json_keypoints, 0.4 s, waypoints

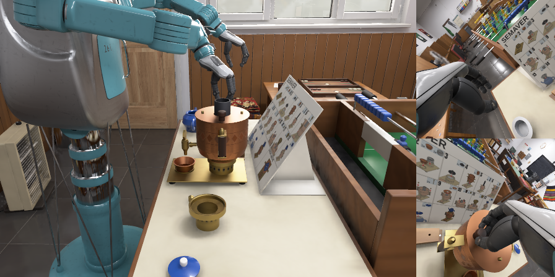R 475 -17 237, 0 0 -100, 77 -64 0, 17, tips 15 30 124, 24 63 125, 7 62 125. L 534 336 284, 8 0 -100, -100 1 -8, 28, tips 16 -25 124, 24 -68 125, 6 -68 126. Base. Camera 471 -1015 529, -4 92 -40, 100 4 -1
{"right": {"points": [474.9, -17.3, 356.7, 460.6, -5.5, 236.7, 488.9, -29.2, 236.7], "thumb": [15.2, 30.1, 124.2], "index": [24.2, 62.6, 125.0], "middle": [6.5, 61.7, 125.4]}, "left": {"points": [524.1, 336.2, 403.5, 510.1, 336.5, 282.0, 557.8, 335.8, 285.9], "thumb": [15.7, -25.4, 124.3], "index": [23.7, -68.3, 125.5], "middle": [6.2, -68.1, 125.5]}, "base": [0.0, 0.0, 0.000]}

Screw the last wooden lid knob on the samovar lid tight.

{"right": {"points": [474.8, -17.3, 356.7, 460.1, -6.5, 236.7, 488.9, -28.5, 236.7], "thumb": [15.2, 29.9, 124.0], "index": [24.4, 63.2, 124.9]}, "left": {"points": [524.1, 336.4, 403.6, 510.4, 336.6, 282.0, 557.6, 336.0, 285.9], "thumb": [15.5, -25.7, 125.0], "index": [23.6, -67.5, 125.6], "middle": [6.1, -68.2, 125.5]}, "base": [0.0, 0.1, 0.000]}
